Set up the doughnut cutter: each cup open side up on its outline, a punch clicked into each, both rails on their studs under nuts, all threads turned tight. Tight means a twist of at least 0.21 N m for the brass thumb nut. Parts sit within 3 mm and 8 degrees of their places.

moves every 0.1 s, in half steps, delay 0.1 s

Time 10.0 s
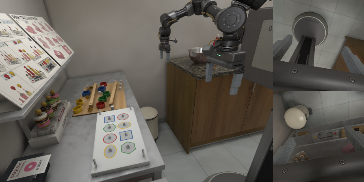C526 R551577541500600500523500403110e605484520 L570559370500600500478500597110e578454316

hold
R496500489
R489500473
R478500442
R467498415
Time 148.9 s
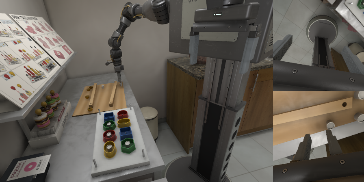C526 R457608531500600500495500600034e491486539 L546529338500600500439500579110e578423297

R499530520
hold
hold
hold
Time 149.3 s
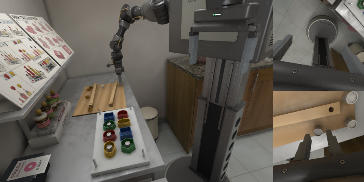C526 R457613537500600500495500600034e487488537 L545529338500600500439500579110e578423297

hold
R501514498
R501528498
R501536498
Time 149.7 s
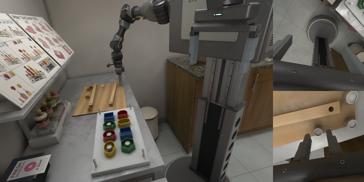C526 R457614537500600500495500600034e487489537 L546529338500600500439500579110e577423297

R500532500
R498520499
hold
hold
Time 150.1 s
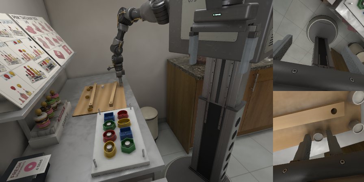C526 R457620537500600500495500600034e483492534 L545529338500600500439500579110e578423297

R502498501500500500466
hold
hold
hold
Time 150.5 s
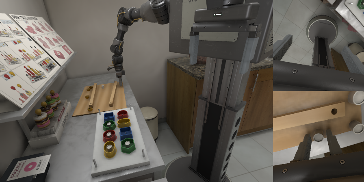C526 R457620537500600500495500600034e483492534 L546529338500600500439500579110e578423297

hold
hold
R500498500
R501488498e503486503
R501474498e512478507
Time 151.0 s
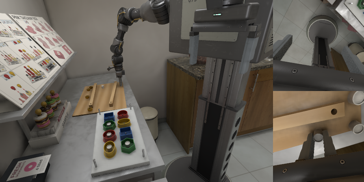C526 R457620537500600500495500600020e483492534 L546529338500600500439500579110e577423297

R500454500e524466515
R500440497e536462520
R500434487
R504442470
